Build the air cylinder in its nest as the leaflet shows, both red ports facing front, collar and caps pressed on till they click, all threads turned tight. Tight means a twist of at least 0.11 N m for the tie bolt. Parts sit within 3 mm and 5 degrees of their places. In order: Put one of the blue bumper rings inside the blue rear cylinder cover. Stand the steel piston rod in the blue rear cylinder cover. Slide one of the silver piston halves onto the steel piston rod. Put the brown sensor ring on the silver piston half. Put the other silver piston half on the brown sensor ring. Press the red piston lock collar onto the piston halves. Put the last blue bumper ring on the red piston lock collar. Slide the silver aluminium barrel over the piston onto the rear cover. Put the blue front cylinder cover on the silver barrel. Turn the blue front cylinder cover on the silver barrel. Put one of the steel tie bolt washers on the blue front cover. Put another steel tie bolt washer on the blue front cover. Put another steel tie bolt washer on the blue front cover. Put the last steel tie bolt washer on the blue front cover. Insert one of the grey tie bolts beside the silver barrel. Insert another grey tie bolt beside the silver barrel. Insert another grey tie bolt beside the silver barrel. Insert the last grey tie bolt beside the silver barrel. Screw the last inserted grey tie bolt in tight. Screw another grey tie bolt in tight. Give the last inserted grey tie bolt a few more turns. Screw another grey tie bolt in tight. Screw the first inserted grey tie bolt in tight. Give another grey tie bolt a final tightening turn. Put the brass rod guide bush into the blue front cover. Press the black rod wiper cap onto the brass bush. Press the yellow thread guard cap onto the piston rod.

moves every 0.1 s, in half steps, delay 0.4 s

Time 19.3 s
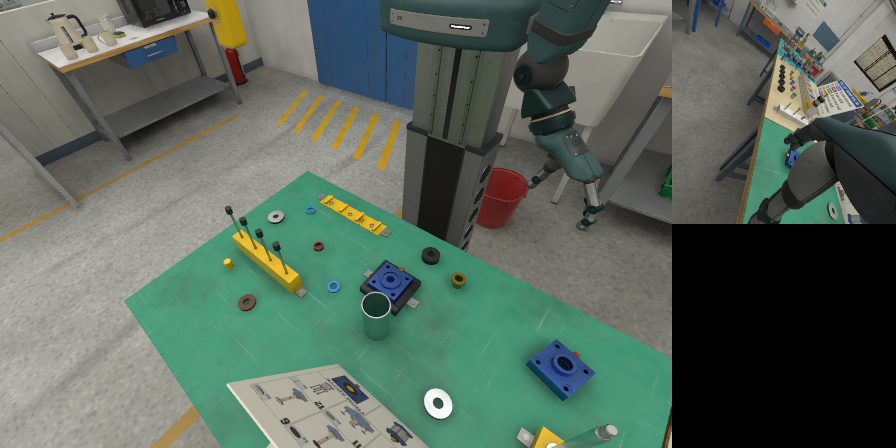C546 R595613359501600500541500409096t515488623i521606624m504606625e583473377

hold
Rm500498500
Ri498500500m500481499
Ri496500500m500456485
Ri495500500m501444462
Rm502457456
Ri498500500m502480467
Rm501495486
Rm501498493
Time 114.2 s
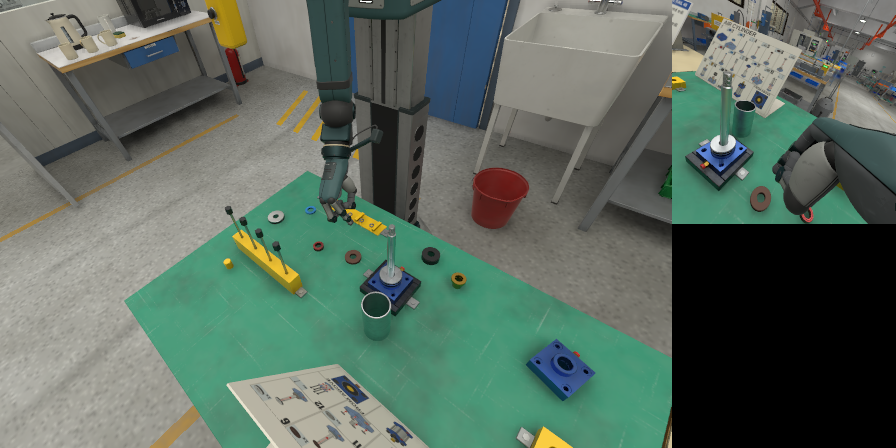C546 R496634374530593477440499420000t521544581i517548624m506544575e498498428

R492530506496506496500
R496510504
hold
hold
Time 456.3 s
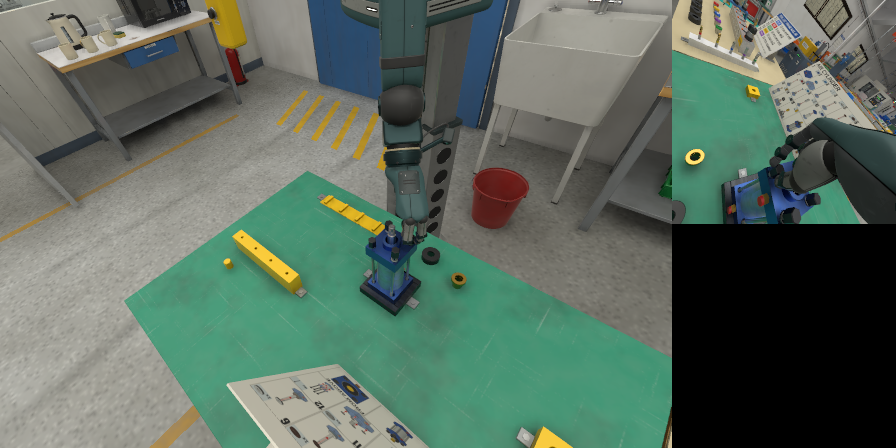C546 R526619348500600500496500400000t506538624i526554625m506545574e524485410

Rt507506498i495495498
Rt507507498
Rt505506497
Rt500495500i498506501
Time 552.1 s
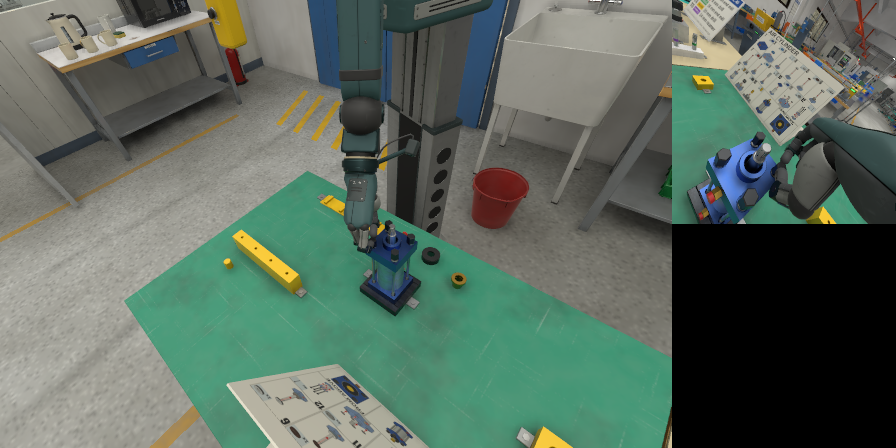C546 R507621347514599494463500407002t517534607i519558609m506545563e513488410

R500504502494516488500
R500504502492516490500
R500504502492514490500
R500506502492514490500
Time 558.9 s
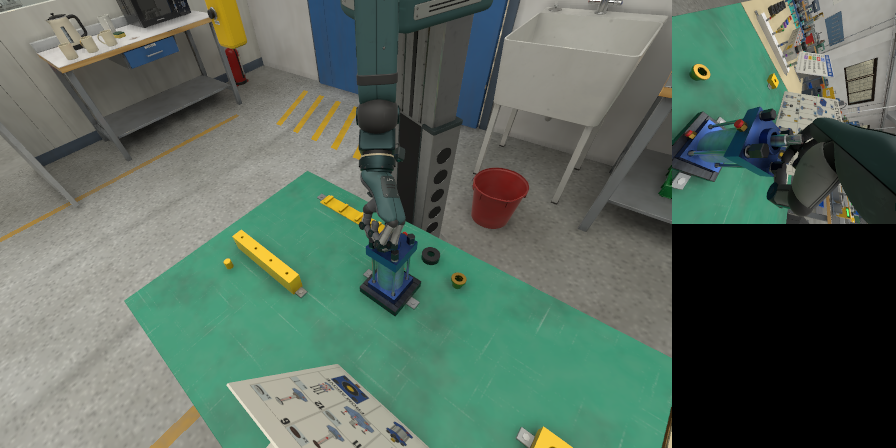C546 R507621347457588479543500410004t518533607i518560608m506543574e517489409

Rt503523486m500500497
Rt503524485i505476482m500500497
Rm500500497
Rm500500497
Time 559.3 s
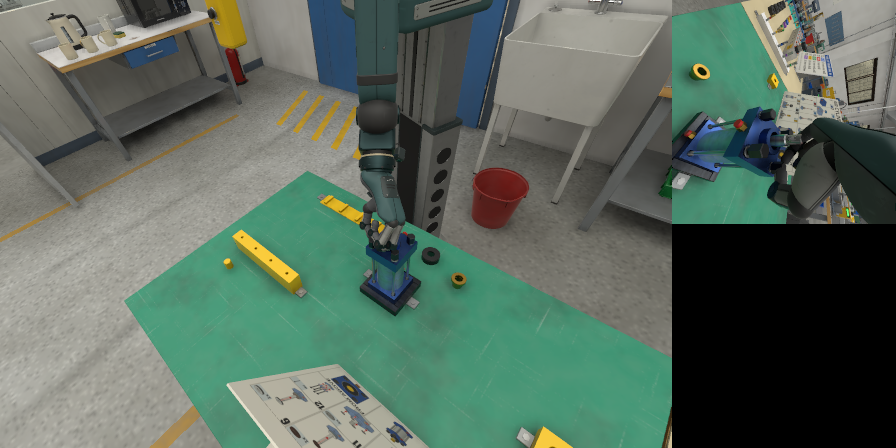C546 R507621347457588479543500410003t518533606i518558608m506544572e517489409

Ri505476481m500500497
hold
R498502500502506494500m500500497
R498502500504510490500
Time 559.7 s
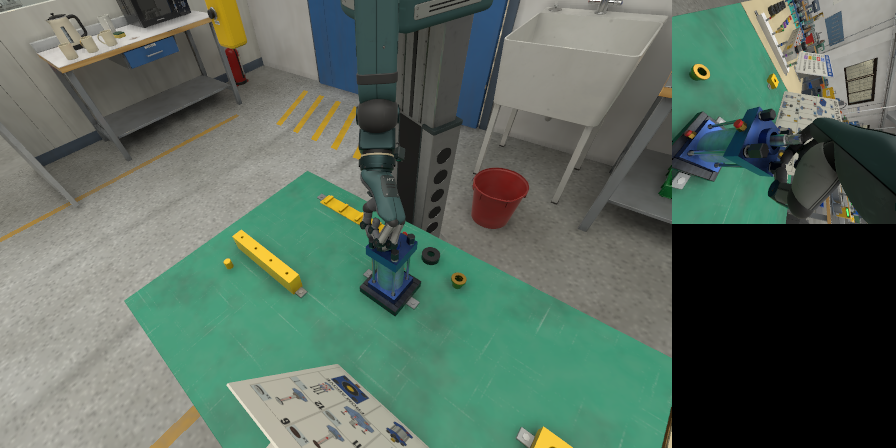C546 R507621347457588479543500410002t518534606i519558609m506544568e517489409

R498502500506512488500
R498502500506512488500m500501498
R498502500504514488500
R498502500504514488500
R498502500504514488500
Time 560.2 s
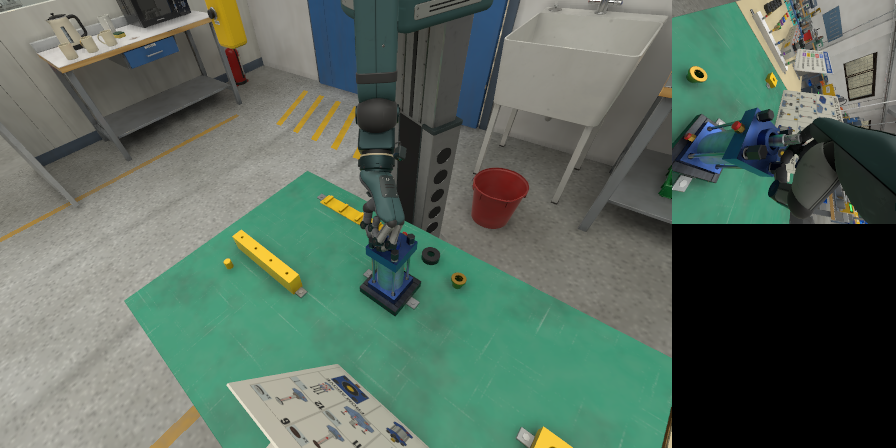C546 R507621347459590482539499408002t518534606i519558609m506544565e517489409

R496502500504514488500
R496504500502516488500
R498504500502516488500
R498504500502516488500
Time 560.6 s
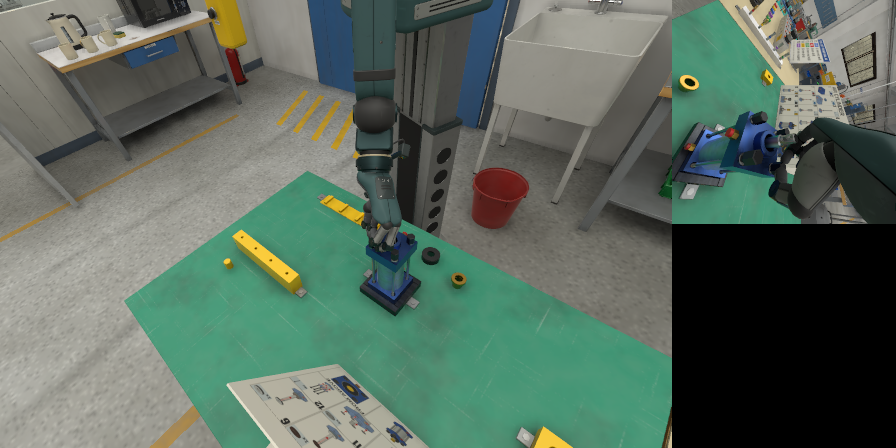C546 R507621347466593489530500405002t517534607i519558609m506545563e517488410

R498504500502514488500
R498504500502514488500
R496504500500516488500
R496504500500516488500
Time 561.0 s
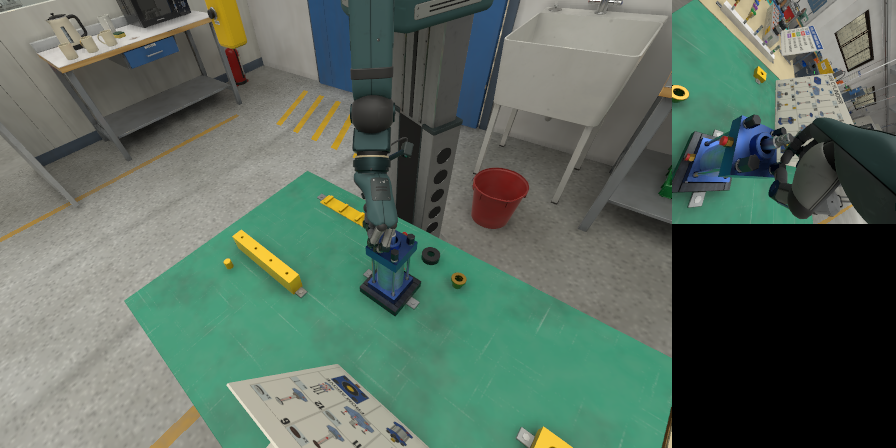C546 R507621347474596495520500402002t517534607i519558609m506545563e516487410

R498504502500514488500
R498504502500514490500
R498504500500510492500
R498504500500506496500
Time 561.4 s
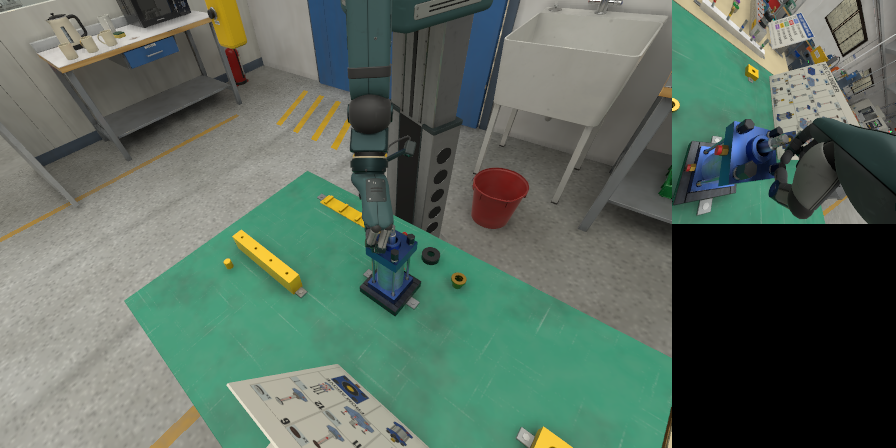C546 R507621347482598498509500400002t517534607i519558609m506545563e515487410

hold
hold
R498504502500506496500
R498504502500512492500
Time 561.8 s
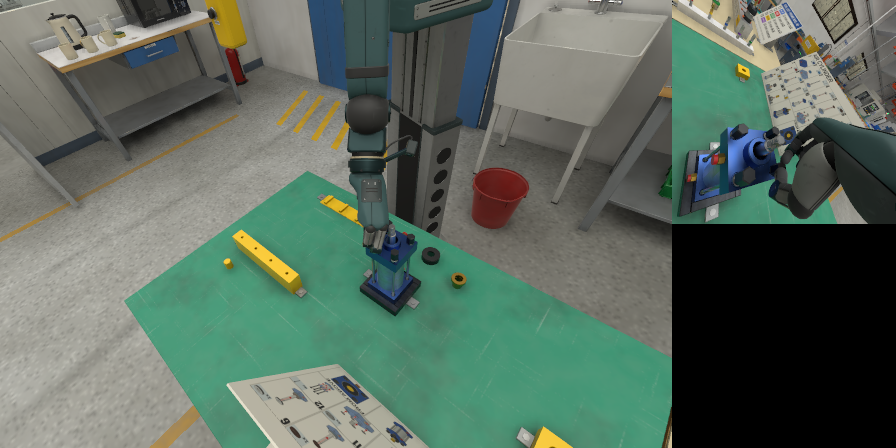C546 R507621347489599500499500400002t517534607i519558609m506545563e515487410

R498504502500514490500
R498504502500516488500
R498504502498516488500
R498506502498516490500
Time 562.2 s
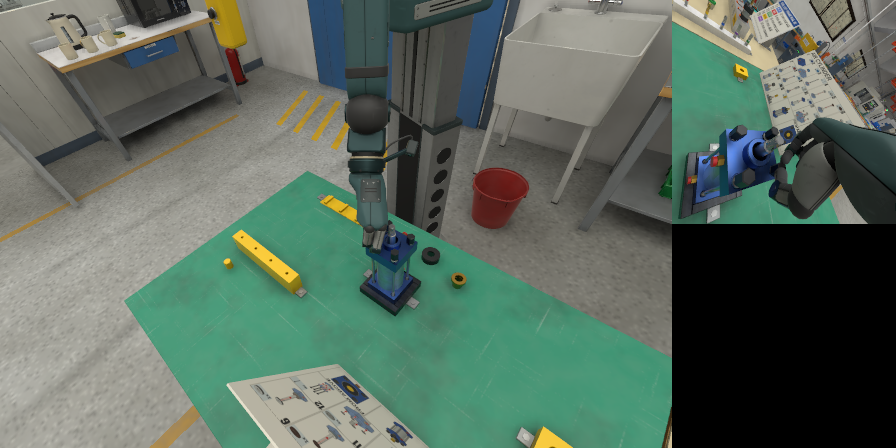C546 R507621347490600500497500400002t517534607i519558609m506545563e515487410

R498506502498516490500
R498506502498516488500
R498506502498516488500
R498506502496516488500
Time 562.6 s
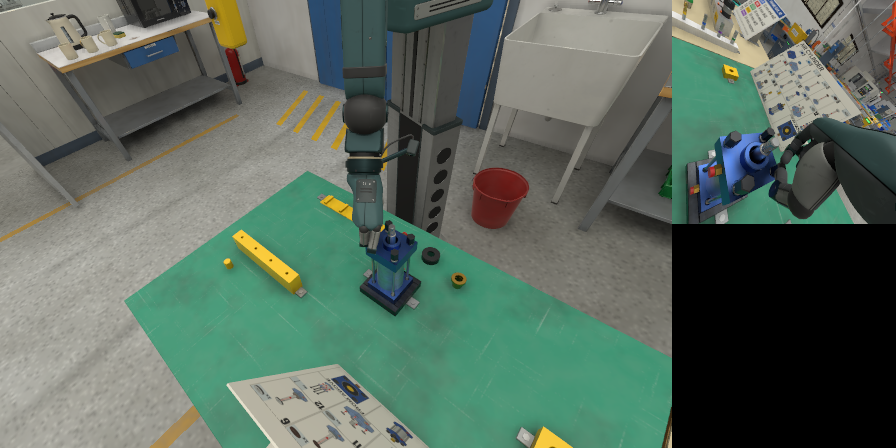C546 R507621347498600500486500401002t517534607i519558609m506545563e514487410

R498506502496516490500
R498506502496514490500
R500506502496514490500
R500506502498512492500
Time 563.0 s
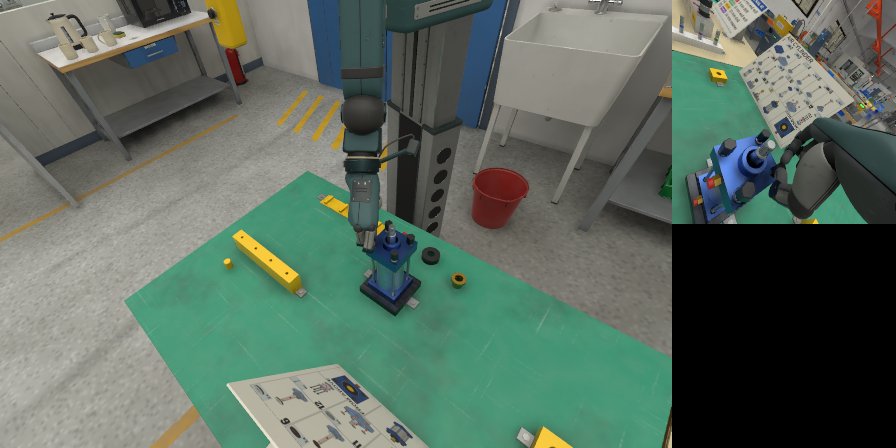C546 R507621347506600498474500403002t517534607i519558608m506545563e513487410

hold
R500506502500502498500
hold
hold
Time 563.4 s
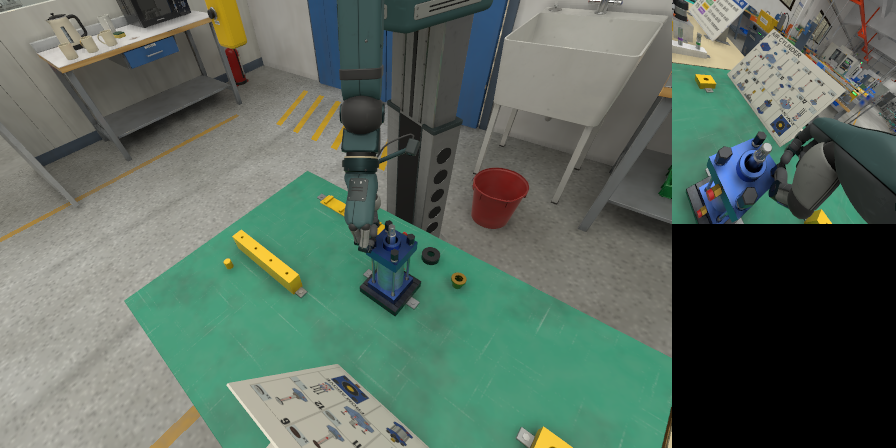C546 R507621347512599495465500406002t517534607i519558608m506545563e513488410

R500506502498506496500
R500506502496512492500t504524483i505477482
R498506502496514490500
R498506502494516488500
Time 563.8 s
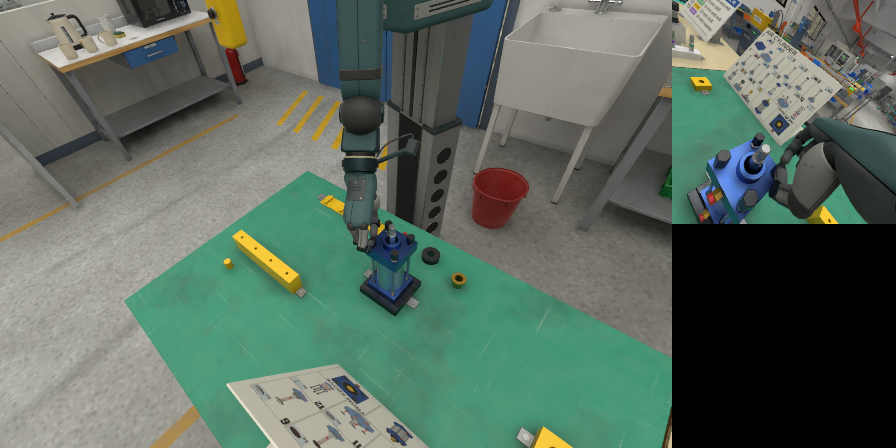C546 R507621347515599494461500408002t517534607i519558608m506545563e513488410

R500506502494516488500
R500508502494516488500
R500508502492516488500
R500508502492514490500
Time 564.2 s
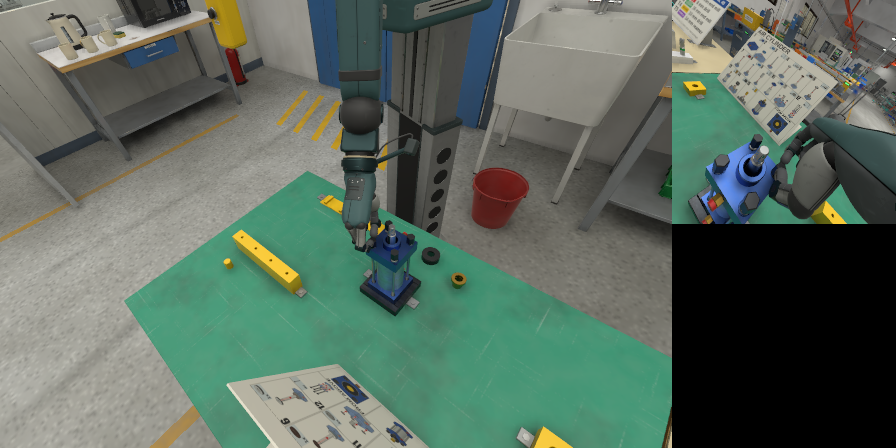C546 R507621347519598490455500411002t517534607i519558608m506545563e512488410

R500508502492514490500
R500508502492514488500
R500508502492514488500
R500508502492514488500
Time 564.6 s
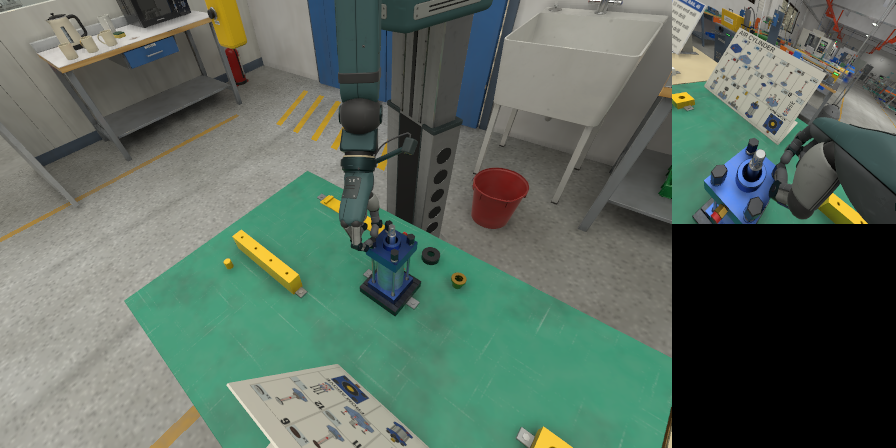C546 R507621347525595484446500416002t517534607i519558608m506545563e512489410

R500508502492512490500
R500508502494510492500
R500508502496506494500
hold
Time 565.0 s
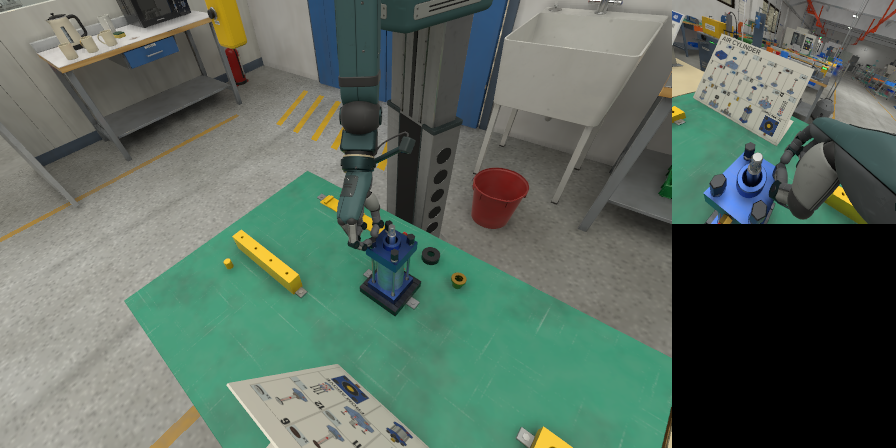C546 R507621347531591474437500423002t517534607i519558608m506545563e512490410

hold
R500500500500500500500
hold
hold
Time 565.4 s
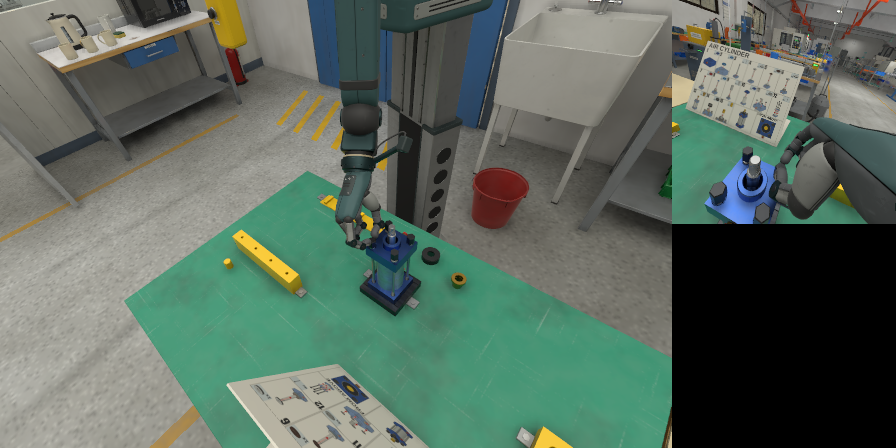C546 R507621347534588467431500427002t517534607i519558608m506545563e511491410

hold
Rt504521486i504480485
Rt502510495i502490495
Rt500499500i500501500
Rt500497500i499503500
Rt500494502i499505500
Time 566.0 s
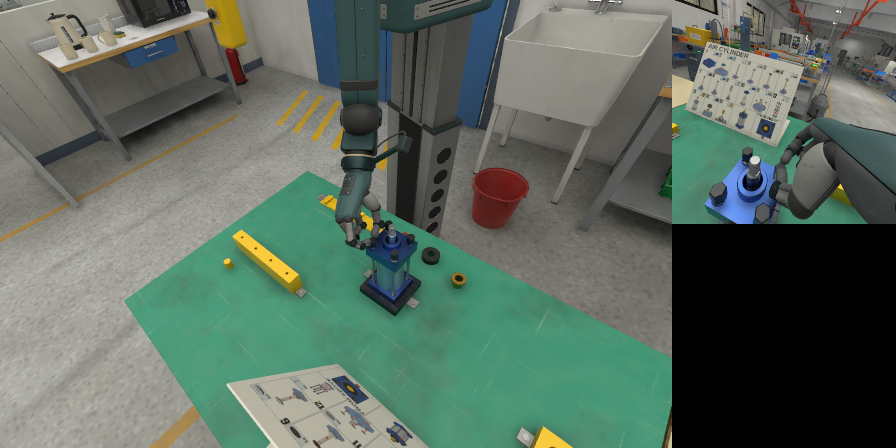C546 R507621347534588467431500428002t517534607i519558609m506545563e511491410

Rt500492500i499509500m500499504
Rt500496500i499507499m500498507
Rt500499498i499504499m500498508
Rt500499499m500500506
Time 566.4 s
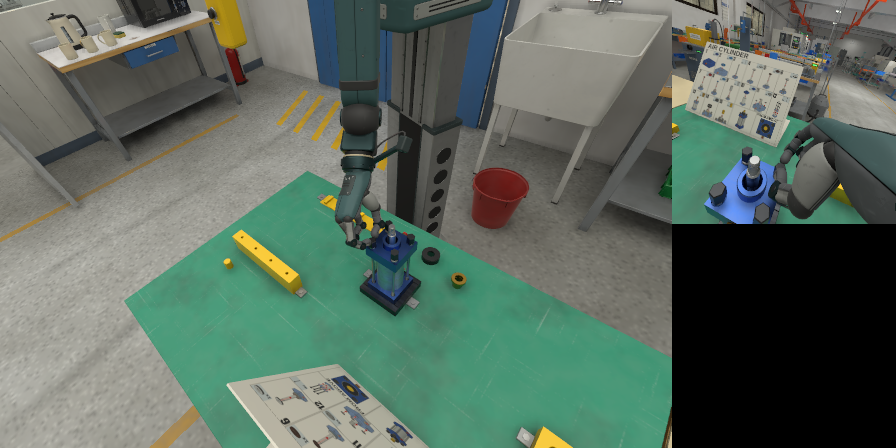C546 R507621347534588467431500428003t517534607i519558609m506545563e511491410

Rm500501505
hold
hold
R500504500504494506500
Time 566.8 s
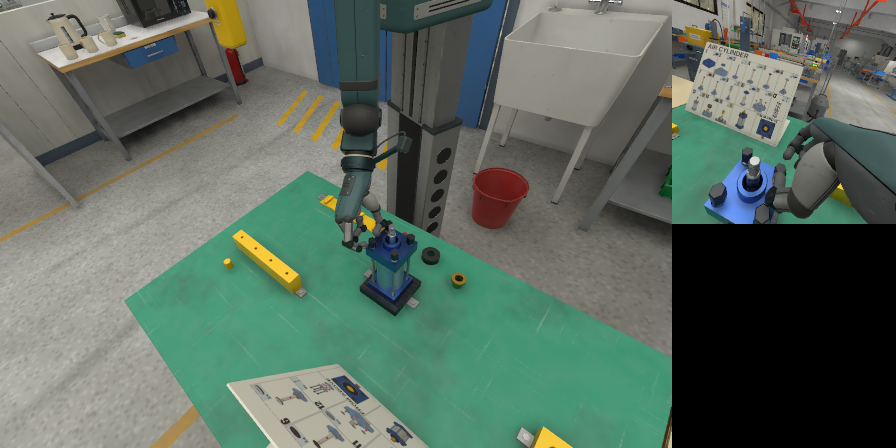C546 R507621347535588467431500428012t517528607i518567608m506543569e511491410

R500506500510488510500
R500506500512484514500t500498501
R500504500514480516500
R500500500512478516500
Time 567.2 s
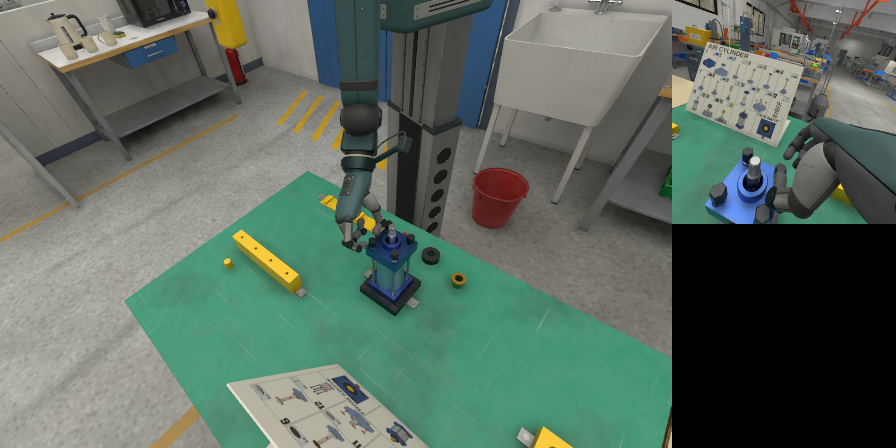C546 R507621347535588467431500428012t517529606i517567608m506543574e511491410

R500498500512478516500t500497501
R498498500510476518500t500498501
R498498498510476518500t500500501
R500498498508478516500t500501500
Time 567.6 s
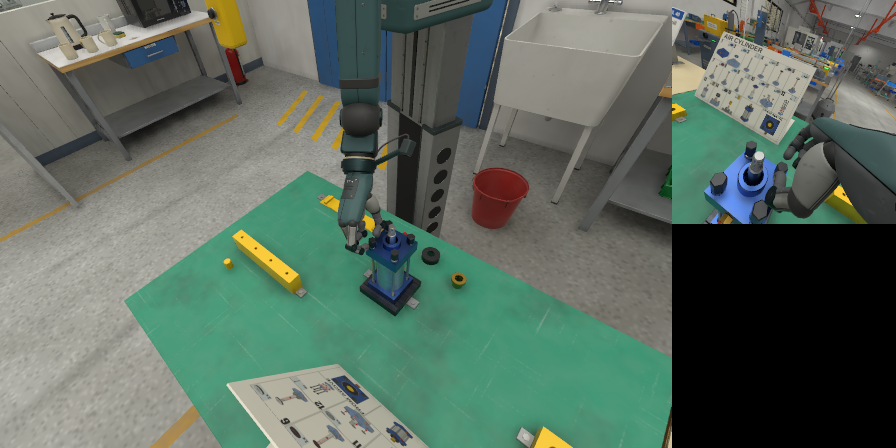C546 R508622347529593478440500420012t517528606i517567608m506544574e512490410

R502498498508478516500
R502498500508476516500t500501499
R500498500506476516500
R500500500504476516500
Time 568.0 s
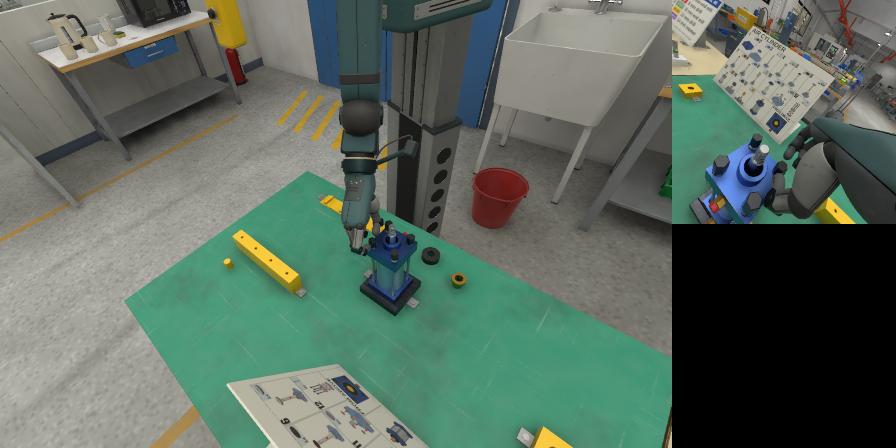C546 R507622347519598490455500411014t517526607i517567608m506544574e512489410

R502500498504476516500
R502500498504476518500
R502500500504474518500
R504500502502476516500
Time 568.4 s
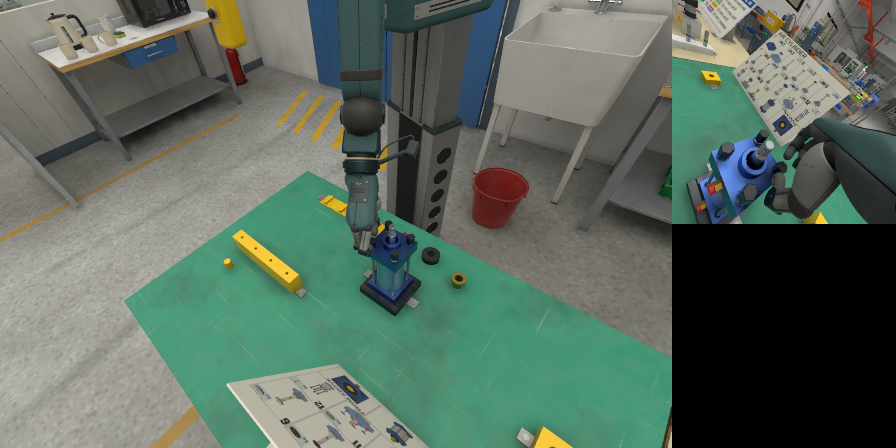C546 R507622348510599497469500405013t517527607i517567608m506544574e513488410

R504498500500476516500
R502500500500476518500
R502500500500476518500
R502500500500476518500
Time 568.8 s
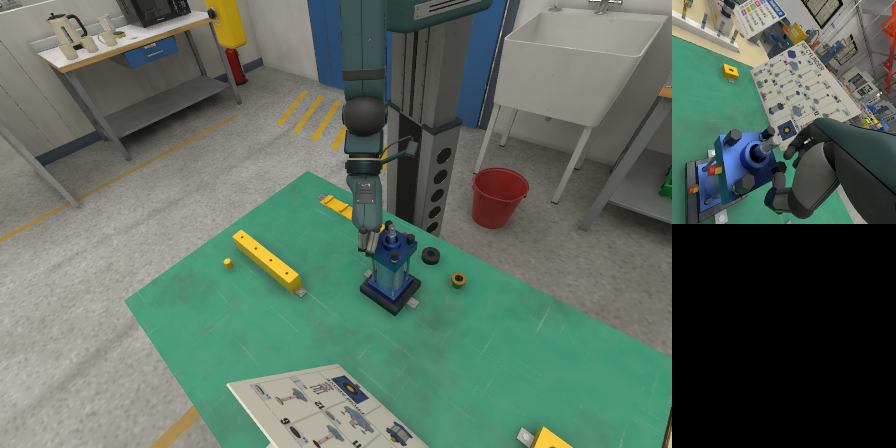C546 R507622347495600501490500401013t517527606i517567608m506544574e514488410

R502500500498476518500
R502500502496478518500
R502500502496478518500
R502500502496478518500
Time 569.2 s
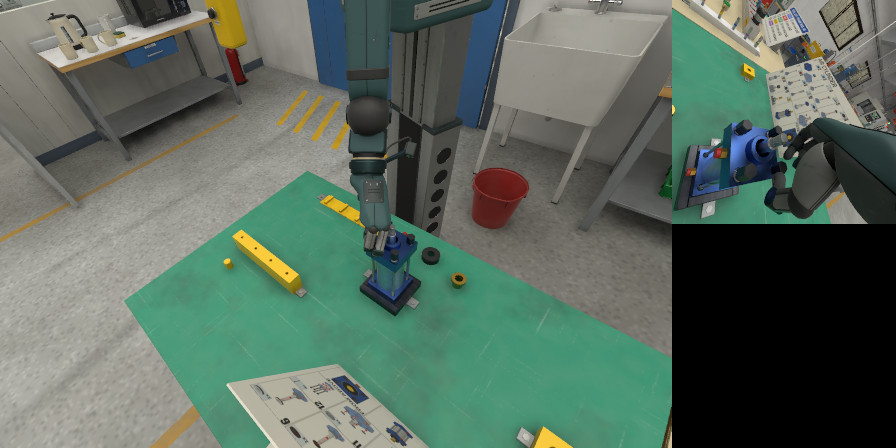C546 R507622347482598498508500400013t517527606i517567608m506544574e515488410

R502500502496480518500
R500500500496482516500
R500500500496488512500
R500500500496494506500
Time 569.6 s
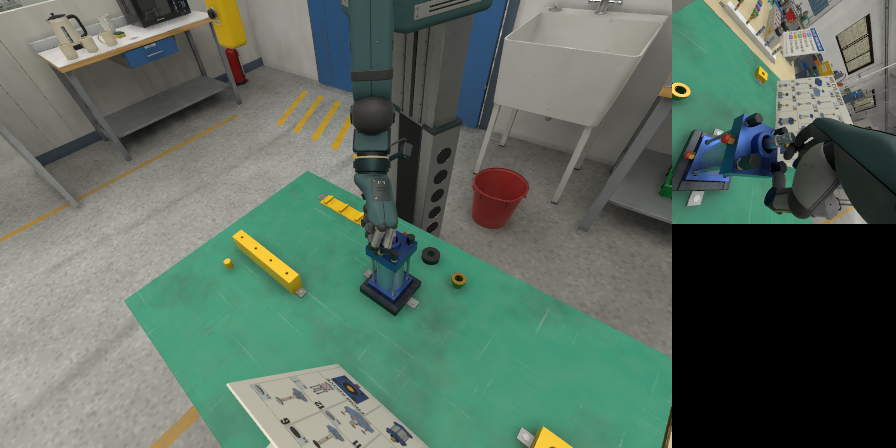C546 R507621347470595492525500403013t517527606i517567608m506544574e516488410

R500500500498498502500
hold
hold
Rt500505500i500495500
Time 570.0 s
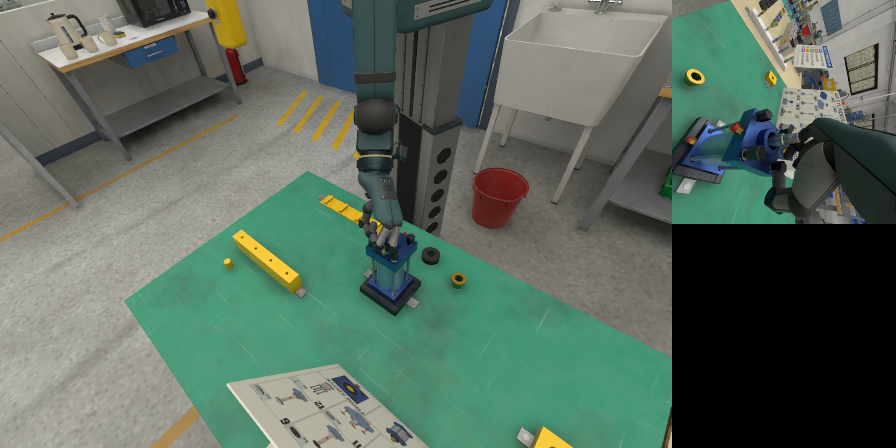C546 R507621347461591484537500407013t517527606i517567608m506544574e517489409

hold
Ri500495500
Ri500495500
Rt500501500i501495500
Rt500501500i501495500
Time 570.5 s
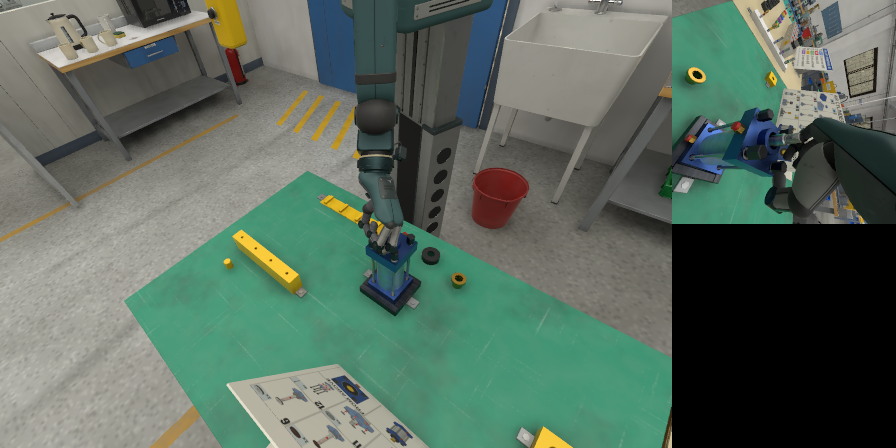C546 R507621347460590483538500408012t517528606i517566608m506544574e517489409

Rt500497500
Rt501507496i501492495m500500499
Rt502517490i503484488m500500497
Rt503524486i505479483
